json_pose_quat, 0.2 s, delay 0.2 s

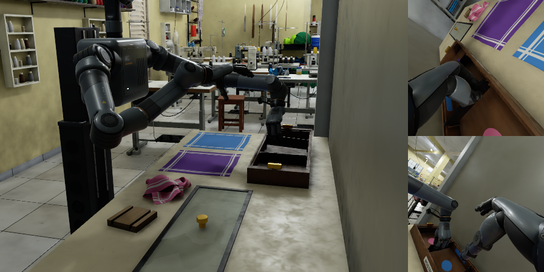R 520 34 305, 49 54 -69, 56 42 72, 96, tips 17 -13 122, 29 106 124, 6 107 125, -18 107 121. L 653 224 55, 15 2 -99, 13 99 5, 0, tips 17 -37 123, 24 -54 125, 6 -52 123, -13 -50 119. Base. Camera 792 -1399 501, -26 93 -26, 96 26 -1
{"right": {"position": [0.520, 0.034, 0.305], "rotation": [0.117, 0.387, 0.834, 0.376], "gripper": 0.096, "thumb": [0.017, -0.013, 0.122], "index": [0.029, 0.106, 0.124], "middle": [0.006, 0.107, 0.125], "ring": [-0.018, 0.107, 0.121]}, "left": {"position": [0.653, 0.224, 0.055], "rotation": [0.077, 0.069, 0.995, 0.018], "gripper": 0.000, "thumb": [0.017, -0.037, 0.123], "index": [0.024, -0.054, 0.125], "middle": [0.006, -0.052, 0.123], "ring": [-0.013, -0.050, 0.119]}, "base": [0.000, 0.000, 0.000]}

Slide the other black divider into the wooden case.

{"right": {"middle": [0.006, 0.108, 0.124], "ring": [-0.018, 0.108, 0.121]}, "left": {"position": [0.653, 0.224, 0.045], "rotation": [0.077, 0.069, 0.994, 0.018], "thumb": [0.021, -0.068, 0.107], "index": [0.022, -0.030, 0.112], "middle": [0.006, -0.046, 0.120], "ring": [-0.012, -0.044, 0.116]}, "base": [0.000, 0.000, -0.001]}
